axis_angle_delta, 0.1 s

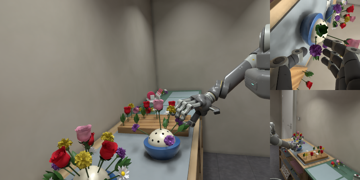R 434 -27 126, 67 63 -40, 14 41 90, 43, tips 0 -34 176, 30 31 178, 0 32 178, -30 31 178. Base. Camera 321 837 426, 35 -92 -16, -94 -34 -9

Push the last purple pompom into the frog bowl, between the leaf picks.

position: -0.3 -0.4 0.2; gripper: 4.2; thumb: 0.0 -0.1 0.0; index: 0.0 0.0 0.0; middle: 0.0 0.0 0.0; ring: 0.0 0.0 0.0
base: 0.0 0.0 0.0
